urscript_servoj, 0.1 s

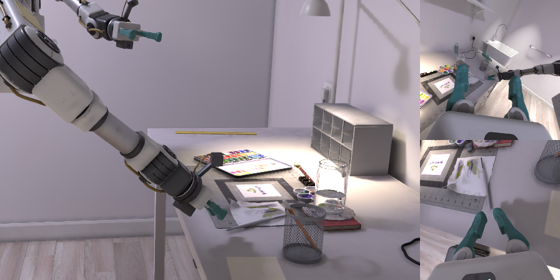R joints 82 105 48 94 -2 -4 73, 487 -297 59, 71 28 -64, 36 -93 -1, 12. L joints 94 69 68 147 66 26 21, 377 86 398, 53 -85 -7, -84 -53 9, 72. Torso joints 783. Camera 188 -1420 505, 23 94 -24, 97 -23 4
servoj([1.4243, 1.8345, 0.8410, 1.6373, -0.0358, -0.0653, 1.2677]) # right
rq_move(212) # right
servoj([1.6394, 1.2057, 1.1947, 2.5600, 1.1517, 0.4580, 0.3658]) # left
rq_move(0) # left
set_torso([0.783])

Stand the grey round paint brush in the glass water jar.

servoj([1.3664, 1.8861, 0.8590, 1.5602, -0.0318, -0.0697, 1.2680]) # right
